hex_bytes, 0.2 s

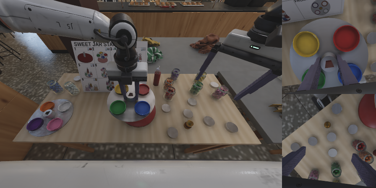R 285 261 238, 0 100 0, -71 0 71, 128. L -45 348 251, -1 100 0, 100 1 -2, 41. Base. Head 0 53. Camera 500, 0 80 60, 100 0 0

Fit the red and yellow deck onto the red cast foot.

80080080080080080000082791B87E80380781CC13800800800800800
